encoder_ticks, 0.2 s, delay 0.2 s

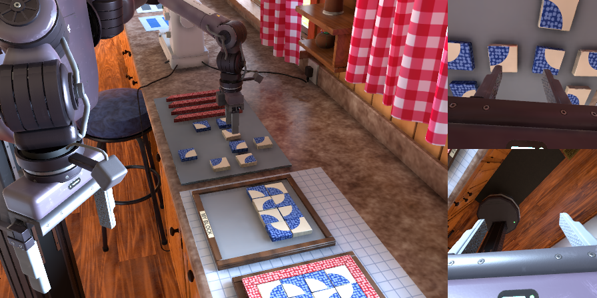R joints -22 140 24 102 -71 43 130, 468 -335 361, 0 0 -100, 0 -100 0, 110. L joints 85 105 -109 109 -65 -5 -47, 281 504 70, 2 -3 -100, 65 -76 3, 60. Torso joints 907. Base. Camera 826 -625 762, -39 76 -53, 90 44 -2
1797,3642,2325,3203,1239,2534,3525,110,3010,3246,813,3290,1304,1992,1512,60,907,0,0,2048

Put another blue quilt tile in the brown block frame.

1795,3643,2326,3202,1240,2534,3526,110,2989,3320,791,3197,1337,2023,1352,60,908,0,0,2048
